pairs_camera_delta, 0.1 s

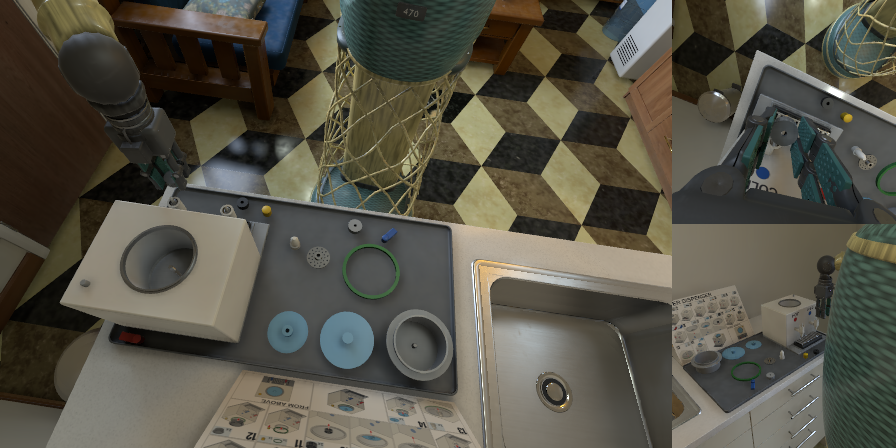R -325 -98 630, -5 47 88, 100 3 4, 31. Base. Camera 708, 6 -46 -88

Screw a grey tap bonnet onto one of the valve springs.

position x=-2 y=+24 z=-15 rotation rx=+0.1 ry=-1.3 rz=-1.6 grip=-30 | base forward=+0 left=+0 turn_left=+0.0
